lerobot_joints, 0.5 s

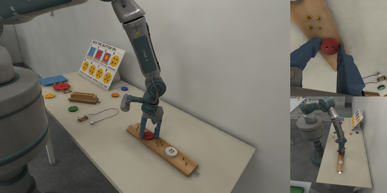R joints 48 64 92 1 30 -85, 394 -406 30, -6 9 -99, -57 81 11, 51. Torso joints 338. Base. Camera -160 -710 552, 77 44 -46, 53 -84 9
{"j1.pos": 48.4, "j2.pos": 64.1, "j3.pos": 92.3, "j4.pos": 1.3, "j5.pos": 29.6, "j6.pos": -84.8, "grip.pos": 57, "t1.pos": 338.0, "forward.pos": 0.0, "left.pos": 0.0, "turn_left.pos": 0.0}

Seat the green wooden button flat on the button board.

{"j1.pos": 47.4, "j2.pos": 58.5, "j3.pos": 97.7, "j4.pos": 1.5, "j5.pos": 29.8, "j6.pos": -84.0, "grip.pos": 70, "t1.pos": 338.1, "forward.pos": 0.0, "left.pos": -0.2, "turn_left.pos": 0.0}
